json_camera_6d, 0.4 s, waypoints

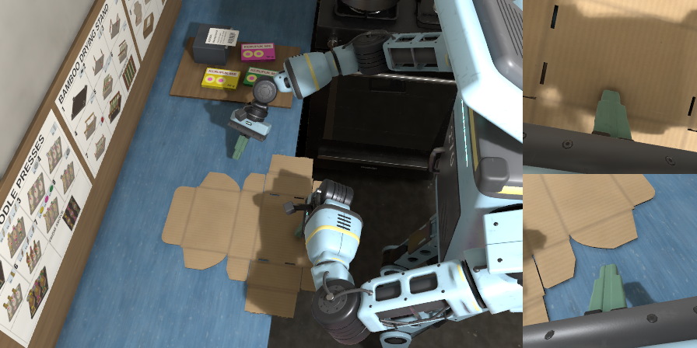R -71 -56 1493, -39 87 31, -89 -44 11, 0. L 104 156 1373, -32 49 81, 15 -82 55, 0. Base. Camera 2048, -1 -56 -83
{"right": {"position": [-0.071, -0.056, 1.493], "rotation": [-0.236, 0.236, -0.943, -0.891, -0.440, 0.113], "gripper": 0.000}, "left": {"position": [0.104, 0.156, 1.373], "rotation": [-0.934, -0.299, -0.194, 0.147, -0.819, 0.554], "gripper": 0.000}, "base": [0.000, 0.000, 0.000]}

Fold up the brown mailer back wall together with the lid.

{"right": {"position": [-0.092, -0.037, 1.502], "rotation": [-0.014, 0.185, -0.983, -0.926, -0.374, -0.057], "gripper": 0.000}, "left": {"position": [0.104, 0.162, 1.382], "rotation": [-0.934, -0.299, -0.194, 0.148, -0.820, 0.552], "gripper": 0.000}, "base": [0.000, 0.000, 0.000]}
